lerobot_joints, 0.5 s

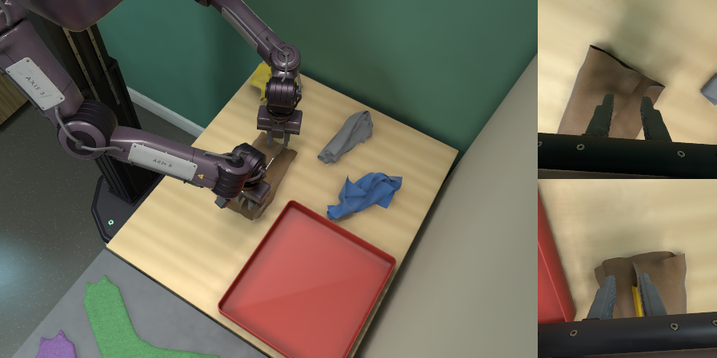R joints 31 6 -38 49 -60 -62 -2, 480 -71 856, -5 0 -100, -100 2 5, 28. L joints 12 8 -18 71 -50 -75 -1, 456 127 865, 0 0 -100, 92 40 0, 32. Torso joints 947. Base. Camera 799 -510 1957, -24 42 -88, 85 53 2
{"right_j1.pos": 31.1, "right_j2.pos": 5.5, "right_j3.pos": -37.7, "right_j4.pos": 49.4, "right_j5.pos": -59.7, "right_j6.pos": -61.9, "right_j7.pos": -1.7, "right_grip.pos": 25, "left_j1.pos": 12.3, "left_j2.pos": 7.8, "left_j3.pos": -18.2, "left_j4.pos": 70.9, "left_j5.pos": -49.7, "left_j6.pos": -75.3, "left_j7.pos": -1.1, "left_grip.pos": 29, "t1.pos": 947.4, "forward.pos": 0.0, "left.pos": 0.0, "turn_left.pos": 0.0}

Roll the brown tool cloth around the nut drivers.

{"right_j1.pos": 33.3, "right_j2.pos": 5.6, "right_j3.pos": -39.2, "right_j4.pos": 47.8, "right_j5.pos": -57.3, "right_j6.pos": -60.3, "right_j7.pos": -4.4, "right_grip.pos": 30, "left_j1.pos": 16.8, "left_j2.pos": 10.3, "left_j3.pos": -21.5, "left_j4.pos": 67.0, "left_j5.pos": -55.4, "left_j6.pos": -71.1, "left_j7.pos": -10.9, "left_grip.pos": 32, "t1.pos": 947.4, "forward.pos": -0.1, "left.pos": -0.1, "turn_left.pos": 0.0}
